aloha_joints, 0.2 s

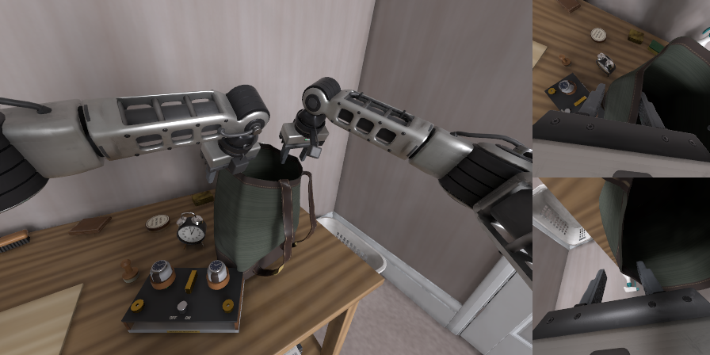R joints 94 36 -73 77 70 -82 -146, 631 -206 1130, 54 5 -84, -9 100 0, 54. L joints 107 2 -93 72 -112 95 -85, 568 0 1128, 57 26 -78, 45 -89 3, 56. Torso joints 430. Base. Head -12 27. Camera 130 -19 1333, 87 -18 -45, -21 -98 0
[1.872, 0.027, -1.627, 1.258, -1.950, 1.662, -1.488, 0.51, 1.649, 0.627, -1.281, 1.343, 1.227, -1.437, -2.550, 0.49, 0.430, 0.000, 0.000, 0.000, -0.209, 0.470]

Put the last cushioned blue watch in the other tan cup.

[1.885, 0.004, -1.619, 1.226, -1.941, 1.670, -1.501, 0.51, 1.663, 0.622, -1.276, 1.355, 1.232, -1.457, -2.536, 0.49, 0.430, 0.000, 0.000, 0.000, -0.212, 0.470]
